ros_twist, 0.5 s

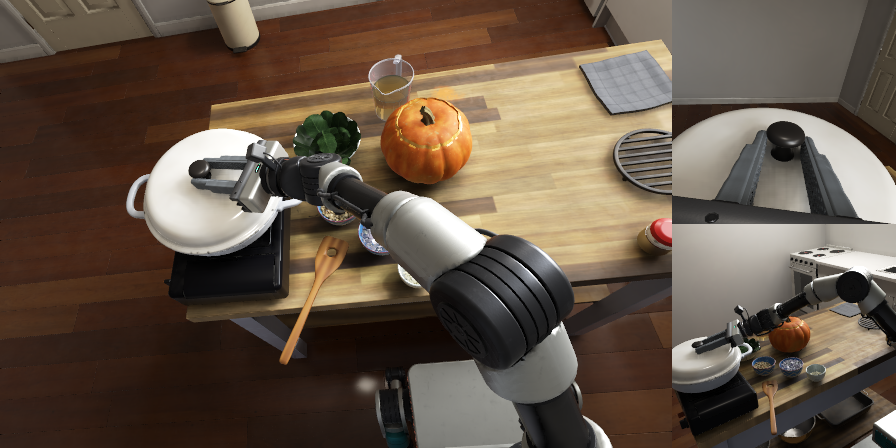R 598 545 223, 36 90 -26, 93 -37 0, 39. Camera 144 231 819, 46 9 -88, -6 -99 -13

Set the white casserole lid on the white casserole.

twist: {linear: {x: -0.002, y: 0.001, z: -0.004}, angular: {x: -0.01, y: 0.01, z: 0.00}}
gripper: {position: 0.079}
